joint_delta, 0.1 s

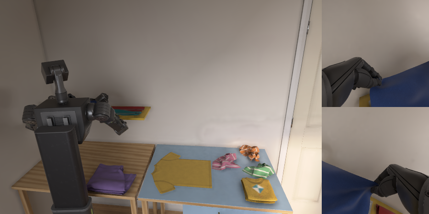R joints 41 12 -34 100 -4 -61 52, 665 -49 1268, 60 27 -75, 80 -14 59, 0, tips 9 35 105, 14 42 105, 3 40 106, -11 38 102, -24 40 92. L joints 47 29 -19 70 90 -44 -19, 706 191 1266, 34 -71 -62, -80 13 -59, 0, tips 13 -34 106, 20 -41 105, 6 -40 106, -8 -36 47, -18 -35 43. Torso joints 940. Base. Camera -1212 -596 1906, 93 2 -36, 1 -100 -5

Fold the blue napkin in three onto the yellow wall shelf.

R511496501462509521495500t505517493i502489495m501494496r500500500l500500500 L524479496446503496471500t501481492i498507497m498508496r500500500l501501501 B500500500
